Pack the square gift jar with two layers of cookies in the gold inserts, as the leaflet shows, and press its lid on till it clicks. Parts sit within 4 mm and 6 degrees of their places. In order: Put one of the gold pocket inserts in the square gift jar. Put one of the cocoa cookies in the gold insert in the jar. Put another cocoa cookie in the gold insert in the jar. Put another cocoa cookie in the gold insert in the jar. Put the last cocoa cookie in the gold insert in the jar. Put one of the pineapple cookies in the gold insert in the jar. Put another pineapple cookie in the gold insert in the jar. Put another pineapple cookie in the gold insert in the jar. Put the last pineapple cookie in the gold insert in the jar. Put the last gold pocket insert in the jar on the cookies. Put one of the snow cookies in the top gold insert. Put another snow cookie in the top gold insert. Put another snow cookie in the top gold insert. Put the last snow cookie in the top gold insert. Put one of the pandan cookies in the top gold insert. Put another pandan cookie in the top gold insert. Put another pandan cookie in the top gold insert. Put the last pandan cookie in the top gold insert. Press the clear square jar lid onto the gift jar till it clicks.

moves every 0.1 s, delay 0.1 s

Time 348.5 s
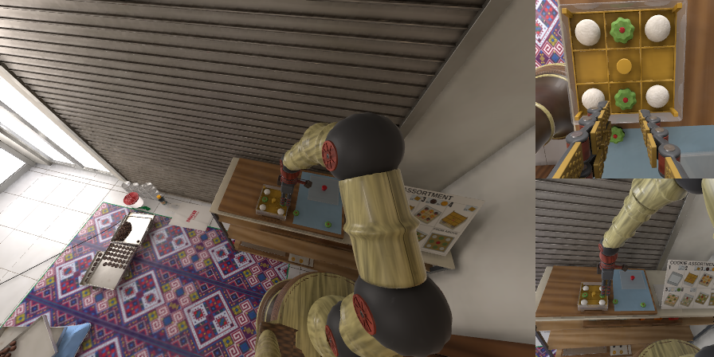C556 R520705362500600500525500597034e530556303

R526499489499517499500
R526501489499519499500
R526502489499520499500
R526501489500520500500
R525501489500519500500
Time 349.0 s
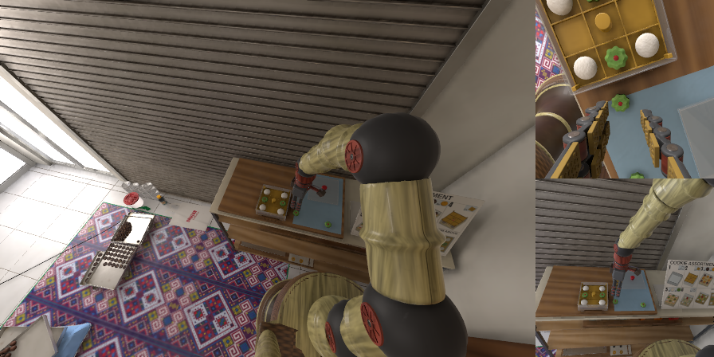C556 R535704355499600500557500582038e539552297

R526501488500519499500
R526501489499519499500
R526501489499520499500
R525503489499520499500
R525504489500519499500
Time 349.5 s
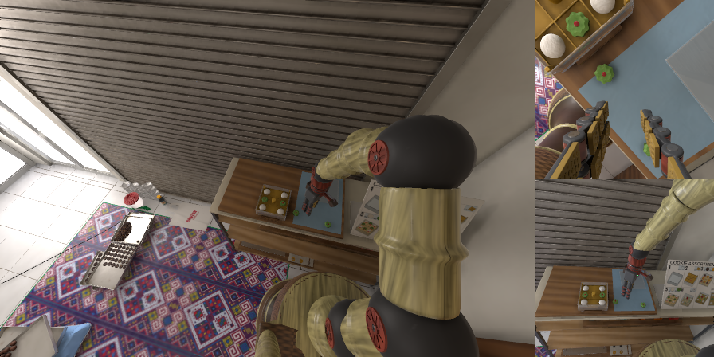C556 R549705349499600500582501558038e545550294

R526504489500519499500
R526505489500519499500
R525508489499520499500
R524510490499519499500
R525516490500513499500
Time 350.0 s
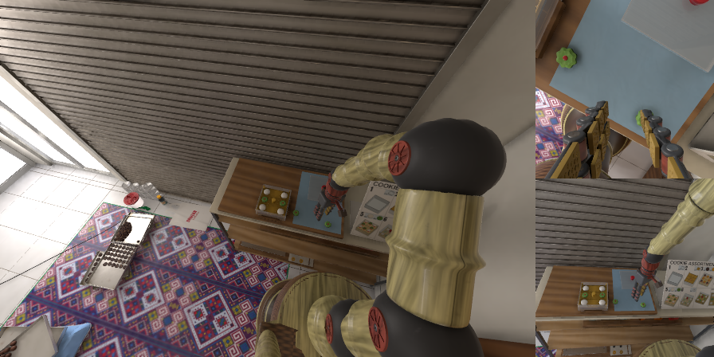C556 R562708343499600500596501527038e552550292

R525522490500506499500
R518526491
R510524496
R503516499500500499500
hold
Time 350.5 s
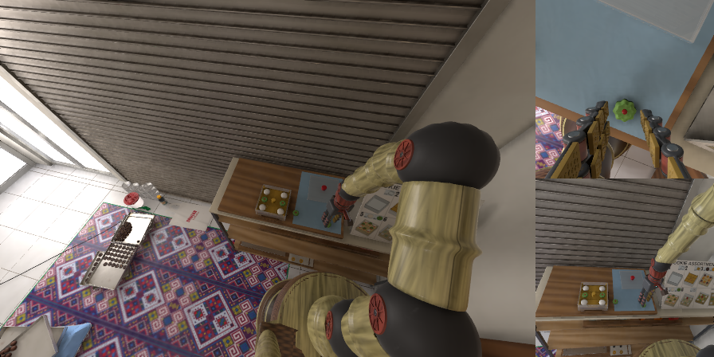C556 R570718339500600500598500521038e557556298

hold
hold
R498501502500500500500
hold
R499503502
